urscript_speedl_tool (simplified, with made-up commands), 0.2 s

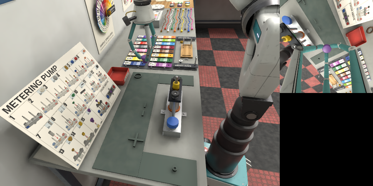R -3 345 615, 0 100 1, -30 -1 95, 26, tips 0 -18 198, 18 11 199, -17 10 199. Base. Camera 550, -5 66 75, 100 7 0

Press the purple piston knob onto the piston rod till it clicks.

speedl(in_tool([-0.070, -0.206, -0.096, 0.00, 0.00, 0.00]), a=5)
rq_move(238)
set_thumb([0.000, 0.000, 0.000])
set_index([0.000, 0.000, 0.000])
set_middle([0.000, 0.000, 0.000])
set_base([0.000, 0.000, 0.00])
